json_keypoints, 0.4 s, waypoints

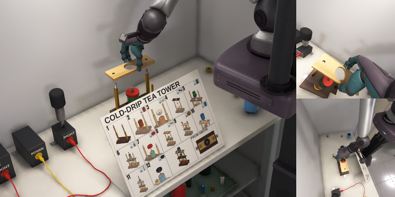R 517 132 302, 0 0 -100, 99 -13 0, 51, tips 16 14 124, 24 80 125, 6 80 125, -10 43 56, -22 42 51. Base. Camera -546 1045 1170, 60 -55 -59, -70 -71 -5
{"arm": {"points": [517.1, 132.9, 422.2, 481.9, 136.9, 302.1, 552.8, 127.7, 302.3], "thumb": [15.9, 13.6, 124.4], "index": [24.1, 80.1, 125.2], "middle": [6.1, 80.1, 125.0], "ring": [-10.0, 42.8, 55.6], "little": [-22.0, 42.1, 50.8]}, "base": [0.0, 0.0, 0.000]}

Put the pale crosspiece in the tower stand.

{"arm": {"points": [511.2, 138.5, 405.0, 483.0, 140.8, 285.0, 539.3, 135.1, 285.0], "thumb": [20.0, 56.8, 110.3], "index": [22.2, 56.5, 120.3], "middle": [6.0, 58.6, 118.9], "ring": [-10.1, 43.0, 55.3], "little": [-21.6, 42.1, 50.8]}, "base": [0.0, -0.1, 0.000]}
